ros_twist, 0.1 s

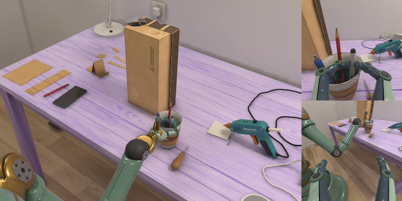R 365 -56 164, -10 94 -34, 99 10 -1, 83, tips 0 -50 96, 0 49 97. L 494 418 126, 70 71 -6, 70 -71 -10, 4, tips 0 9 84, 0 -6 85. Camera 333 -349 810, 10 79 -61, 99 -12 0

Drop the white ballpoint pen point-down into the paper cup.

right_twist: {linear: {x: 0.000, y: 0.000, z: 0.000}, angular: {x: 0.00, y: 0.00, z: 0.00}}
right_gripper: {position: 0.083}
right_thumb: {thumb_x: 0.000, thumb_y: 0.000, thumb_z: 0.000}
right_index: {index_x: 0.000, index_y: 0.000, index_z: 0.000}
left_twist: {linear: {x: 0.000, y: 0.000, z: 0.000}, angular: {x: 0.00, y: 0.00, z: 0.00}}
left_gripper: {position: 0.009}
left_thumb: {thumb_x: 0.000, thumb_y: 0.021, thumb_z: 0.001}
left_index: {index_x: 0.000, index_y: -0.021, index_z: 0.001}
